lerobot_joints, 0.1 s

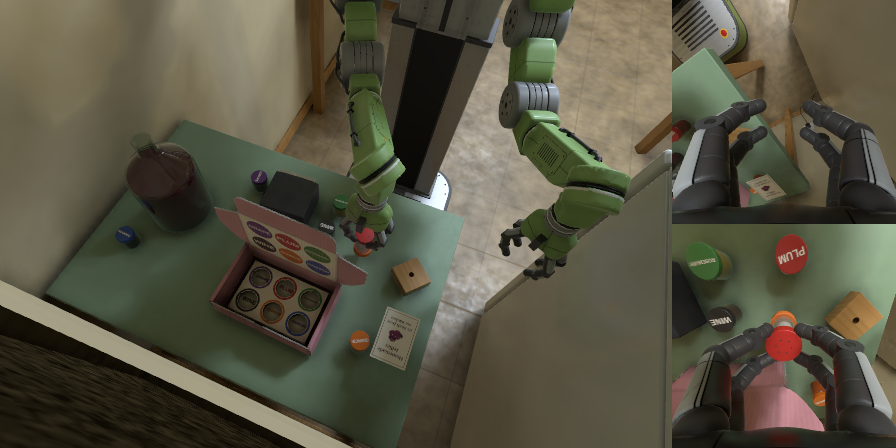R joints -24 9 43 51 133 130 73, 527 4 118, 0 0 -100, 10 99 0, 21, tips 20 -18 145, 18 19 146, -18 18 146, -18 -18 146. L joints 19 -5 50 73 106 163 -34, 478 333 171, 0 0 -100, 52 86 0, 40, tips 18 28 146, 18 -28 146, -18 -28 147, -18 28 147. Torso joints 746. Base. Camera 933 77 924, -45 -16 -88, -36 93 2
{"right_j1.pos": -24.3, "right_j2.pos": 9.1, "right_j3.pos": 43.5, "right_j4.pos": 51.3, "right_j5.pos": 132.7, "right_j6.pos": 130.4, "right_j7.pos": 72.8, "right_grip.pos": 17, "right_thumb_x.pos": 19.7, "right_thumb_y.pos": -18.4, "right_thumb_z.pos": 145.4, "right_index_x.pos": 18.4, "right_index_y.pos": 19.0, "right_index_z.pos": 145.9, "right_middle_x.pos": -18.4, "right_middle_y.pos": 17.7, "right_middle_z.pos": 145.7, "right_ring_x.pos": -18.4, "right_ring_y.pos": -18.1, "right_ring_z.pos": 145.7, "left_j1.pos": 18.7, "left_j2.pos": -4.7, "left_j3.pos": 49.9, "left_j4.pos": 73.0, "left_j5.pos": 106.3, "left_j6.pos": 163.2, "left_j7.pos": -33.6, "left_grip.pos": 31, "left_thumb_x.pos": 18.2, "left_thumb_y.pos": 28.0, "left_thumb_z.pos": 146.5, "left_index_x.pos": 18.4, "left_index_y.pos": -27.7, "left_index_z.pos": 146.4, "left_middle_x.pos": -18.4, "left_middle_y.pos": -28.0, "left_middle_z.pos": 146.8, "left_ring_x.pos": -18.4, "left_ring_y.pos": 28.0, "left_ring_z.pos": 146.8, "t1.pos": 746.3, "forward.pos": 0.0, "left.pos": 0.0, "turn_left.pos": 0.0}

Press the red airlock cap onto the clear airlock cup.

{"right_j1.pos": -24.3, "right_j2.pos": 8.6, "right_j3.pos": 44.3, "right_j4.pos": 50.1, "right_j5.pos": 133.5, "right_j6.pos": 129.0, "right_j7.pos": 73.7, "right_grip.pos": 5, "right_thumb_x.pos": 18.7, "right_thumb_y.pos": -11.9, "right_thumb_z.pos": 142.9, "right_index_x.pos": 18.4, "right_index_y.pos": 7.5, "right_index_z.pos": 141.9, "right_middle_x.pos": -18.4, "right_middle_y.pos": 7.2, "right_middle_z.pos": 141.7, "right_ring_x.pos": -18.4, "right_ring_y.pos": -5.0, "right_ring_z.pos": 141.2, "left_j1.pos": 18.7, "left_j2.pos": -4.2, "left_j3.pos": 48.2, "left_j4.pos": 74.0, "left_j5.pos": 106.5, "left_j6.pos": 162.9, "left_j7.pos": -33.4, "left_grip.pos": 32, "left_thumb_x.pos": 18.2, "left_thumb_y.pos": 28.0, "left_thumb_z.pos": 146.4, "left_index_x.pos": 18.4, "left_index_y.pos": -27.6, "left_index_z.pos": 146.3, "left_middle_x.pos": -18.4, "left_middle_y.pos": -28.1, "left_middle_z.pos": 146.8, "left_ring_x.pos": -18.4, "left_ring_y.pos": 28.1, "left_ring_z.pos": 146.8, "t1.pos": 774.6, "forward.pos": 0.0, "left.pos": 0.0, "turn_left.pos": 0.0}
